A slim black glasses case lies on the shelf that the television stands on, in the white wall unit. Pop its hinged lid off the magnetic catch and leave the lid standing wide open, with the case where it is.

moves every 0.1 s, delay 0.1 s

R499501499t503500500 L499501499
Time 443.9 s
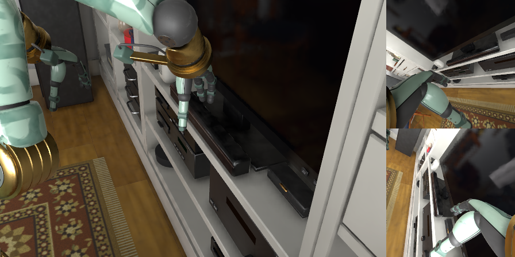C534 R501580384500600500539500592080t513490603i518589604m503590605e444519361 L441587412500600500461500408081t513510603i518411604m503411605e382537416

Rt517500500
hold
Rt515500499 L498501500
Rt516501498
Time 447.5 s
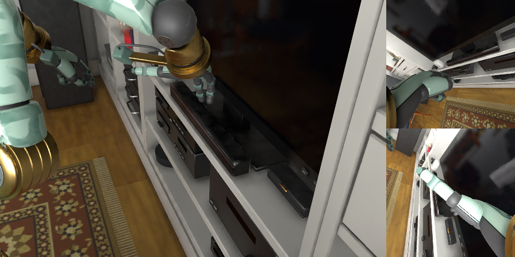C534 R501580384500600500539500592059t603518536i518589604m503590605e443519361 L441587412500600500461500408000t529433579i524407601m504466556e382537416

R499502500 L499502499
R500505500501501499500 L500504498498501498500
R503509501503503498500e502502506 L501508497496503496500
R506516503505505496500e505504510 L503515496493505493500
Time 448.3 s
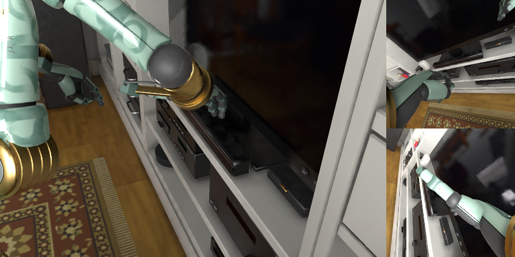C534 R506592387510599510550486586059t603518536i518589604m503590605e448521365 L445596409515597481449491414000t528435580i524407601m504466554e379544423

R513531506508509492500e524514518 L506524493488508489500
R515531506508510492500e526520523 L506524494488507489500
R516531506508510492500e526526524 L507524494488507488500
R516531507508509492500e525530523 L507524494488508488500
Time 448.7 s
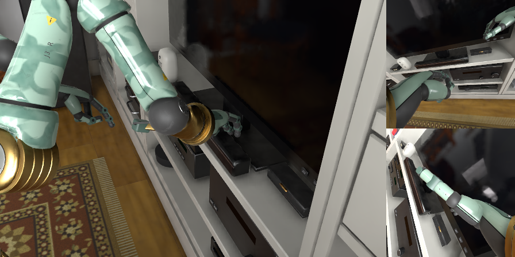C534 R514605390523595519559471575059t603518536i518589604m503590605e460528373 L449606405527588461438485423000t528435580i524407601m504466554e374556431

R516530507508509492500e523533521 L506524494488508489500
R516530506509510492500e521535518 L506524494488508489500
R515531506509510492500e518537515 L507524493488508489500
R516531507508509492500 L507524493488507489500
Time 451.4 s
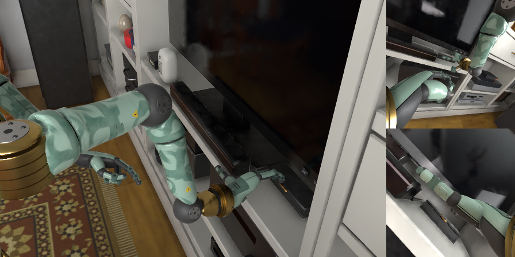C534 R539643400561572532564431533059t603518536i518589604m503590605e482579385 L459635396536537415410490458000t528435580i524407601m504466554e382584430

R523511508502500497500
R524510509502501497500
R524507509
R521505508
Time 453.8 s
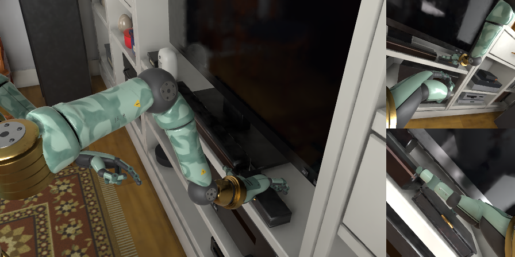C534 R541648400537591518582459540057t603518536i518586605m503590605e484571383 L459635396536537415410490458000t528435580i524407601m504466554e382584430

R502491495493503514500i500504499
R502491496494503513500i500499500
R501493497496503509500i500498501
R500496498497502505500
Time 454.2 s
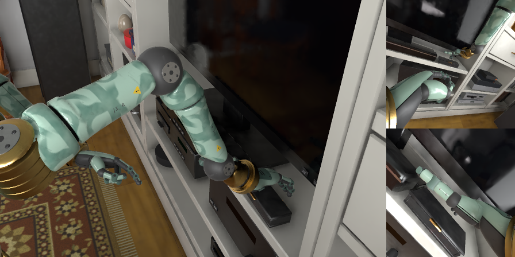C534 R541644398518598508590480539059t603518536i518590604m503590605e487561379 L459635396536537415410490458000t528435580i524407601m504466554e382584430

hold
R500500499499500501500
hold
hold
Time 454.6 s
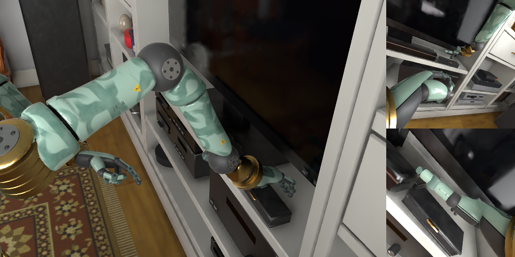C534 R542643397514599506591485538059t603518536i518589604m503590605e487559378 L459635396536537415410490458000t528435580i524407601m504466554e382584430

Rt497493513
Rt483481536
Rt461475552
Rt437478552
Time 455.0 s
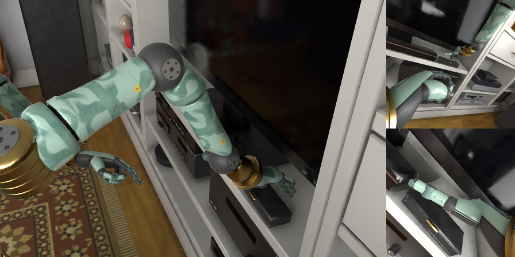C534 R542643397514599506591485538071t596506558i518589604m503590605e487559378 L459635396536537415410490458000t528435580i524407601m504466554e382584430

Rt425489535
hold
hold
hold
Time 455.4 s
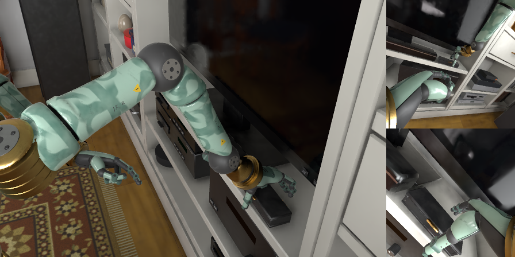C534 R542643397514599506591485538080t519489603i518589604m503590605e487559378 L459635396536537415410490458000t528435580i524407601m504466554e382584430

Rt496500500
Rt498504501i500496501m500496500
R499501500t499505501i500495501m500495500
R499502500500500502500i500495501m500495500
R500503500499501504500t500506500i500494500m500495500
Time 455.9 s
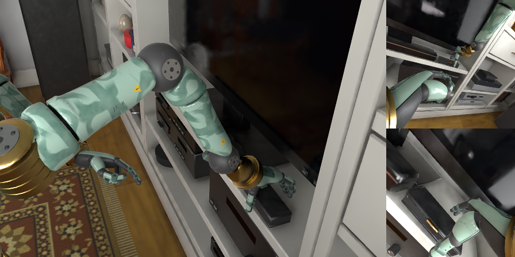C534 R542644397514599506591484538080t513493604i518586605m503587605e487559378 L459635396536537415410490458000t528435580i524407601m504466554e382584430

R500504501498501505500t499505500i500495500m500495500
R500506501498501505500t499505500i500495500m500495500
R501506500498501505500t500505500i500495500m500495500
R501505500498501506500t500505500i500495500m500495500
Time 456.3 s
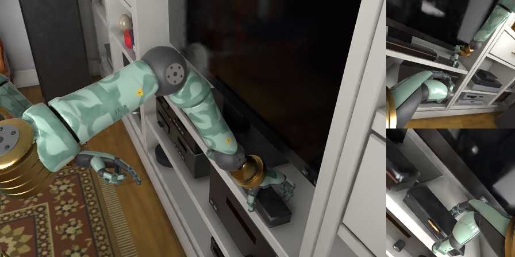C534 R542646398507600503592492537068t513499605i518579605m503581605e488560376 L459635396536537415410490458000t528435580i524407601m504466554e382584430

R500504500498501505500t500505500i500495500m500495500
R500503500498501504500t500505500i500495500m500495500
R500502500t500505500i500495500m500495500
R499501500t500505500i500495500m500495500
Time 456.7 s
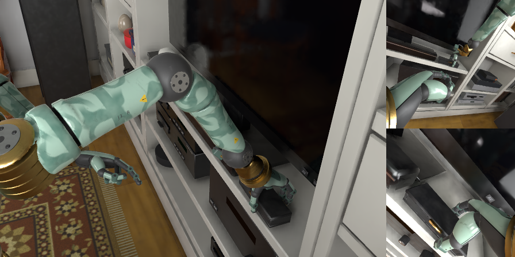C534 R542647398499600500593501536057t513505605i518573605m504575605e490561374 L459635396536537415410490458000t528435580i524407601m504466554e382584430

R498501500500500500500t500504500i500495500m500495500
Rt500504500i500499500m500495500
R499500499t500499500i500501500m500495500
Rm500498500
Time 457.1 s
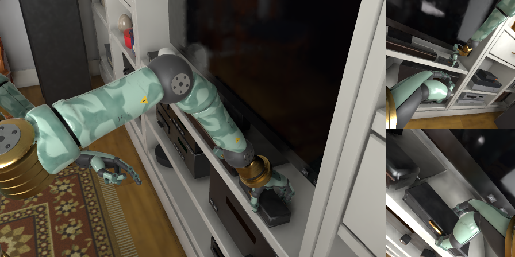C534 R542648398499600500593502536048t513508605i517569605m504569605e490562374 L459635396536537415410490458000t528435580i524407601m504466554e382584430

Rt501514499i500491499m500496499
Rt502530494i500481497m500492498
R498500499t503539488i500475494m500488497
R496498498 L500501499
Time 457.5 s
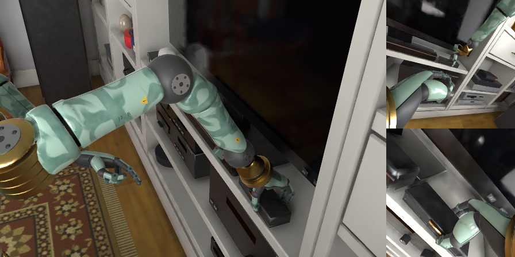C534 R542648398499600500593502536044t513511605i518568605m504568605e490562374 L459635396536537415410490458000t528435580i524407601m504466554e382584430

R492496497500499500500t503538487i499474493m500485496 L502502498
R486494495t503537488 L505503496500498499500
R481493493500498500500 L507505495500497500500
R477493492500497500500 L509506494500497500500
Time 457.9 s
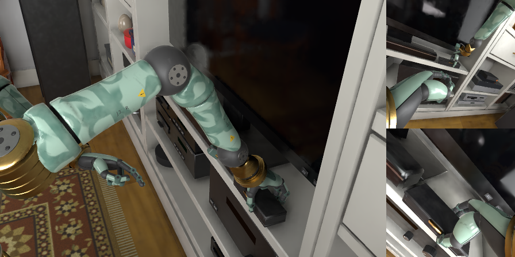C534 R538646396499600500593502537043t513512605i518568605m503568605e489559375 L461636395538537415411491456000t528435580i524407601m504466554e382585429

R473495491500497500500 L511507493500496500500e508508494
R471498491500497500500 L512507493501496500500
R470500492500496500500 L512507493501496500500
R470500494500496500500 L512507493500496499500
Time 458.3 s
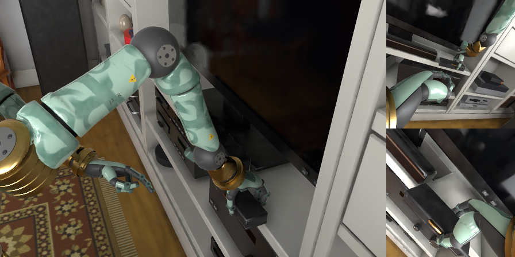C534 R526644392499600499591501542044t513511605i518568605m503568605e485552376 L467639392542538417413490451000t528435580i524407601m504466554e385590427

R471500495500496501500 L511507493500496499500
R474500497500496501500 L511507493500496500500
R477500500500496500500e489496508 L512507493500496500500
R481501501500497500500e490498508 L512507493500496500500
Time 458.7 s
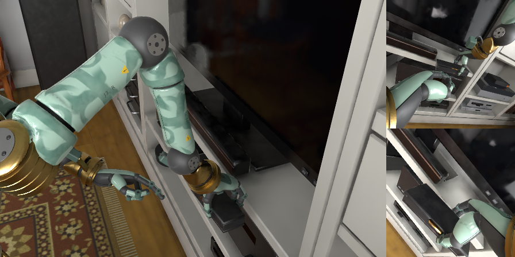C534 R515644391499600499588501547044t513511605i518568605m503568605e481549378 L473642389547537420416491447000t528435580i524407601m504466554e387597423

R484501502500497501500e492497505 L511507493500496500500
R487500503500497501500e494497503 L510506494501496500500
R490500503 L509505495501496500500
R493500502500499500500 L506504496
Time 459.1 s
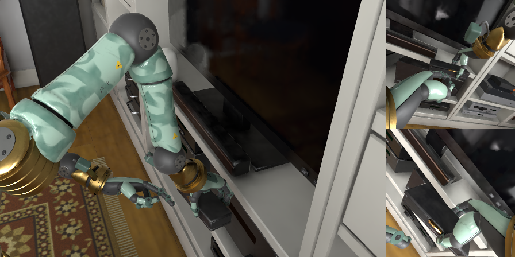C534 R508644392499600499586502551044t513511605i518568605m503568605e478549382 L478644387552537423419491442000t528435580i524407601m504466554e388604417

R495501501500499500500 L503503498
L501501499500499500500
hold
L498501499
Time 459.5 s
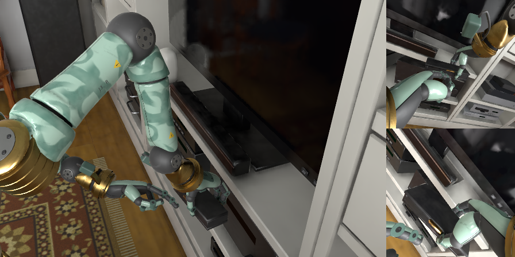C534 R507644393499600499585502552044t513511605i518568605m503568605e476549383 L480645386553537424421490440000t528435580i524407601m504466554e389607414

L498501499500500499500
L499500499
hold
hold
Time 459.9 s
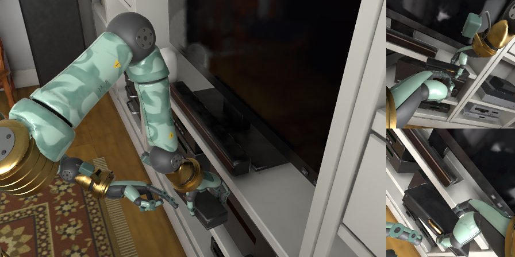C534 R507644393499600499585502552044t513511605i518568605m503568605e476549383 L480645386553537424421491440000t528435580i524407601m504466554e389607414

L500500499
L501501500
L503502500
L505501501
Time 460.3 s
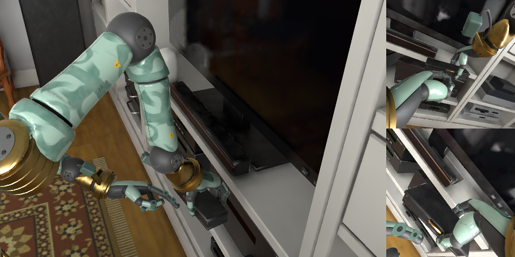C534 R507644393499600499585502552044t513511605i518568605m503568605e476549383 L480645386553537424421491440000t528435580i524407601m504466554e390606414

L506501501
L506501501
L505501501
L504501501
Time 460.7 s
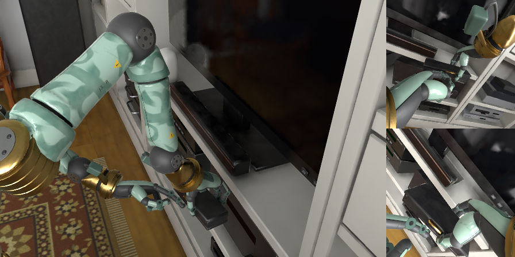C534 R507644393499600499585502552044t513511605i518568605m503568605e476549383 L483646387553537424420491440000t528435580i524407601m504466554e395602412

L504500500
L504499500
L502498500
L500496499
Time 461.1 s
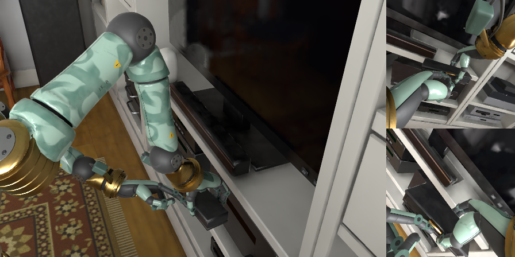C534 R507644393499600499586502552043t513512605i517568605m503568605e476549383 L486646388553537424420491440000t528435580i524408602m504466554e399600410

L499495499i501500500
L499494500
L499495500i502499500
Rt501537487m501485496 L500495500
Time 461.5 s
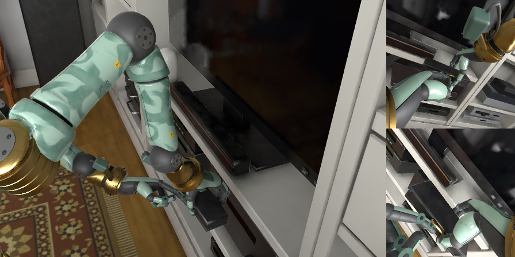C534 R507644393498600499586502552043t513512605i517568605m503568605e476549383 L486644388553537424421490440000t528435580i523409602m504466554e398599411

L500494500i503498499
R499501499 L500494500i503497499
L500494500i504497499
L500493500i504496498
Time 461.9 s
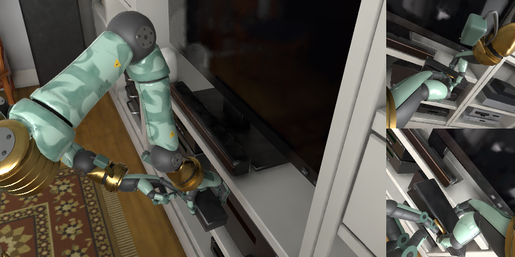C534 R507644393498600499586502552043t513512604i517568605m504568606e477548382 L487642388553537424421490440000t528435580i522410603m504466554e398598412

L499493500i505497498
L499493500
L499493500i506494498
Rt501535489i500471493m500483495 L499493499i507492497
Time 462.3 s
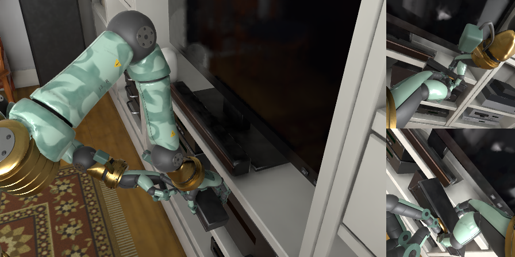C534 R507644393498600499586502552043t513513604i517569605m504569606e477548382 L487640388553537424421490440000t528435580i522413603m504466554e397598413

L498496499i503495498
L498497499i499499499
Rt504538488i498474494 L498498498i499501500
Li497502501
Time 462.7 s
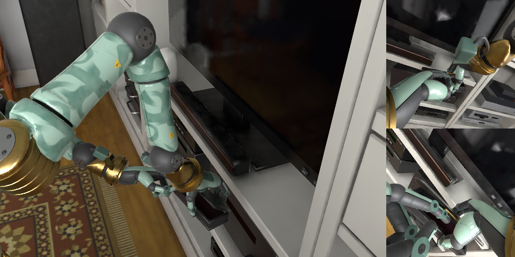C534 R507644393498600499586502552044t510511604i519566605m504567605e476549383 L487637389553537424421491440000t528435580i527406601m504466554e397598414

hold
hold
hold
hold
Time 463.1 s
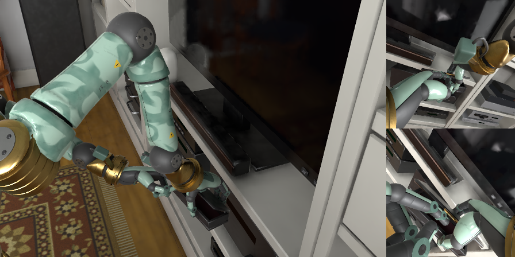C534 R507644393498600499585502552044t510511604i517567605m503567605e476549383 L487637388553537424420491440000t528435580i524408602m504466554e396598414

Rt506539487i500475493m501486496
L497500498
hold
hold
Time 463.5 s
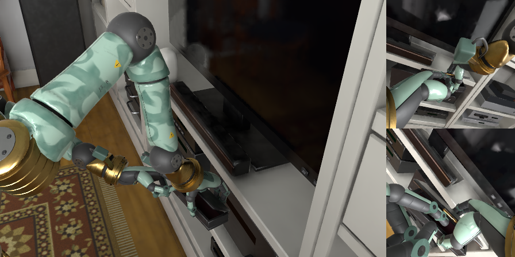C534 R507644393499600499585502552044t511511604i518566605m504567605e476549383 L487637388553537424421491440000t528435580i524408602m504466554e396598414

hold
Rt505534490i499478495m500488497 L499501503
Rt505531493i499481496m500489498 L499501507
Rt505528494i499483497m500490498 L500500511
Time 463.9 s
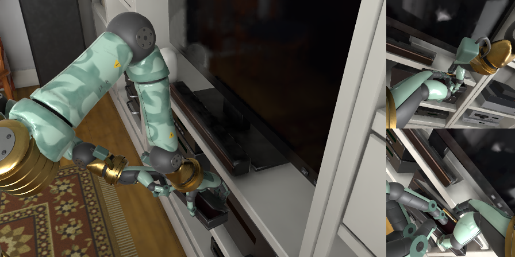C534 R507644393499600499585502552044t512510604i518567605m504567605e476549383 L487637390553537424421491440000t528435580i524408602m504466554e397597414

Rt504526495i499484497m500491498 L500499512500501500500
Rt502525495i499485497 L500497509
Rt501524495m500492498 L500495505
Ri499486498m500493499 L499495502
